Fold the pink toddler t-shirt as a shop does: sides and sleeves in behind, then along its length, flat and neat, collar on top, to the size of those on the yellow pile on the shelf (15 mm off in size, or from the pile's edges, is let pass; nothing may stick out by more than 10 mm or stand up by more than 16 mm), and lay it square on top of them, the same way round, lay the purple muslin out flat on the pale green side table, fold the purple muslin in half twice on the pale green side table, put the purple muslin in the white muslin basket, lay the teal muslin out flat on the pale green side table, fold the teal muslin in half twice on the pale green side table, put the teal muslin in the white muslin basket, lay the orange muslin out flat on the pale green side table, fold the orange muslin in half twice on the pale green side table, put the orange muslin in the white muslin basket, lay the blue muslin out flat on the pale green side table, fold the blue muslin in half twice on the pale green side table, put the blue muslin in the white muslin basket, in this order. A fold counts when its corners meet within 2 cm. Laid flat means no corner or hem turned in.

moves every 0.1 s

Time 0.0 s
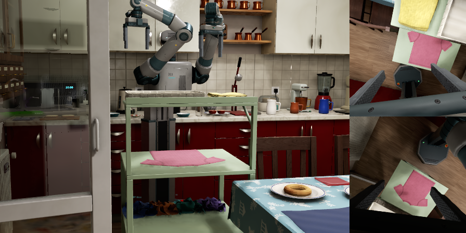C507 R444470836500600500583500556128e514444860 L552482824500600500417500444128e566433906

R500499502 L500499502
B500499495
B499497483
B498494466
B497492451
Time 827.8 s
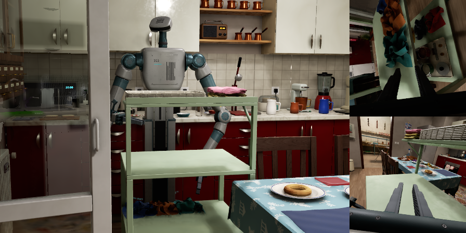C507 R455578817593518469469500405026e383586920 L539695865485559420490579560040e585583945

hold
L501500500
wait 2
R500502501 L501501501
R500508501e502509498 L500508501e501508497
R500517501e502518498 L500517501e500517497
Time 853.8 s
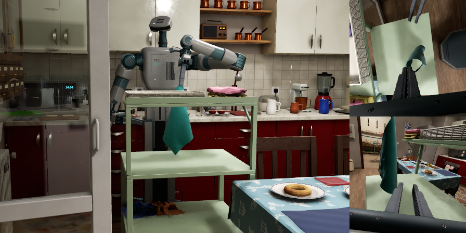C507 R455578817593518469469500405026e383586920 L510524826487596476480521596002e595487862

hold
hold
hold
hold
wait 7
R501500503 L501500501501495502500
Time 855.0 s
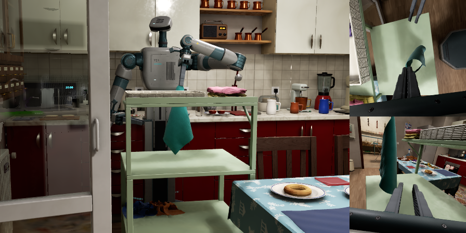C507 R455578817593518469469500405026e383586920 L510524826487596476480521596002e595487862

R502501506500501500500 L501500501502489503500
R503502508 L502500500502485504500
R503502508500502500500 L502499500502484504500
R503502508500502500500 L501499500502483504500
R503502508500502500500 L501500500502483504500
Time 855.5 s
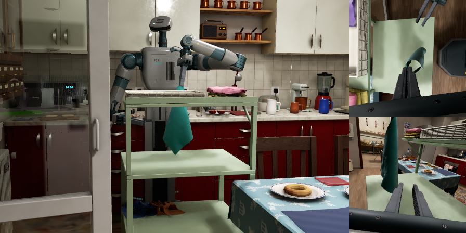C507 R456579819593518467467500406026e384587923 L510524825487596476462518591002e595488862

R503502509500502499500 L501500500502483504500
R503502508500502499500 L502500500502483504500
R503502508500502500500 L502500500502483504500
R503503508500502500500 L502500500502483505500
R503503509500502500500 L501500500502483505500
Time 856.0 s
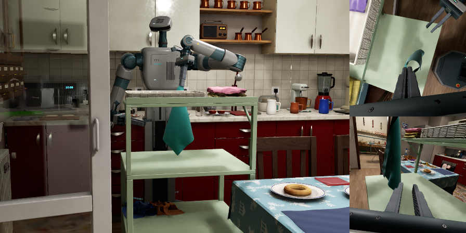C507 R457580822592517465464500407026e386588928 L510525825487596476441512580002e595489862

R503502509500502500500 L501500500502483505500
R503502508500502500500 L501499500502483504500
R503502508500502500500 L501499500502483504500e502493501
R503503508500502500500 L501499500502483504500e505486502
R503502508500502500500 L501499500502483504500
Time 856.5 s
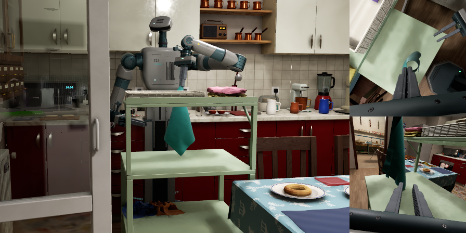C507 R458581825591517462462500408026e387588933 L511525824487596476423506564002e596488863

R503502508500502500500 L501500501502484504500
R503502509500502500500 L501500501502484504500
R503503509500502500500 L501500501502483505500
R503502508500502500500 L501500500502483505500
R503502508500502500500 L502500500502483504500
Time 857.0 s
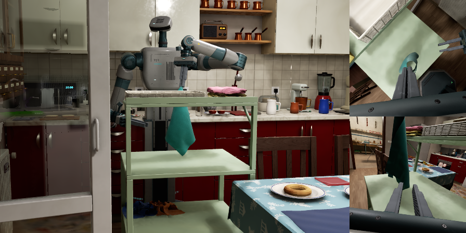C507 R459583828590517460459500409026e389588938 L511525824487596476410499544002e597487863

R503503508500502500500 L502500500502483504500e501499500
R503503508500502500500 L501499500502483504500
R503502508500502500500 L501499500502483504500
R503502509500502500500 L501499500502483504500
R503502509500502500500 L501500500502484504500
